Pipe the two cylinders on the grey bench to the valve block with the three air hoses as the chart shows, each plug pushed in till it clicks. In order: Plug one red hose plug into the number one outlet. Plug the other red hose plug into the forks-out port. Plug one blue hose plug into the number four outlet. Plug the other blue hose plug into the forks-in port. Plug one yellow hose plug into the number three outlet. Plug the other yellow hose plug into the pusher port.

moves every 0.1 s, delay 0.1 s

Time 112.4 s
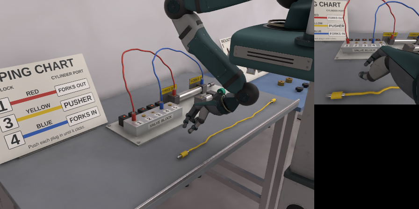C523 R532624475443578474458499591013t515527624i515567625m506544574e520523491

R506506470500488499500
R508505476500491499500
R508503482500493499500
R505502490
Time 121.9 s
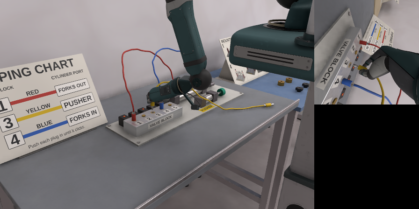C523 R500612513472558576405496468003t518534624i517559627m506545562e521493495

hold
hold
hold
hold
hold
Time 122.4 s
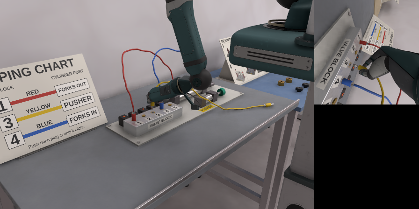C523 R500612513472558576405496468003t518534624i517559627m506545562e521493495

hold
hold
hold
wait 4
Rt499515495
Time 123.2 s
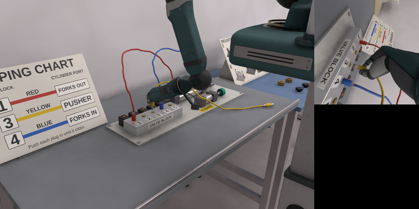C523 R500612513472558576405496468003t518534624i517559627m506545562e521493495

hold
hold
hold
hold
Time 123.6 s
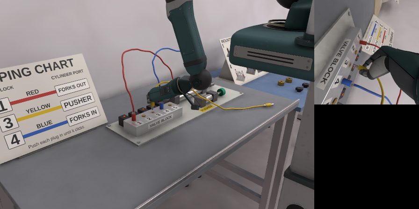C523 R500612513472558576405496468003t517534624i517559627m506545562e521493495

hold
hold
hold
hold
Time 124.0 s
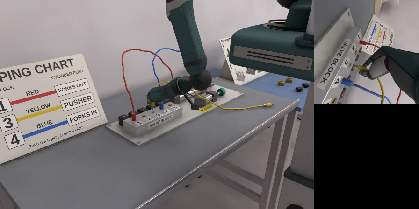C523 R500612513472558576405496468003t517534624i517559627m506545562e521493495

hold
hold
hold
hold
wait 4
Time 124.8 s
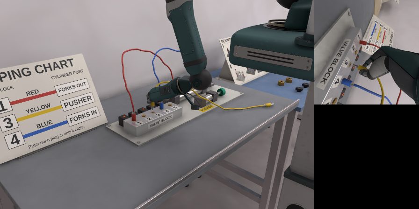C523 R500612513472558576405496468003t517534624i517559627m506545562e521493495

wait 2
R500501500501499500500
R500502500502499499500
R501504500503498499500
R501504499503498499500
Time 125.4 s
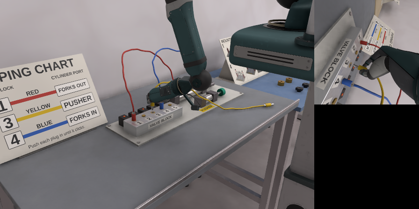C523 R500613513471556578406498467003t517534624i517559627m506545562e521495495

R501505499
R501506500502499500500
R501507500
R500507500
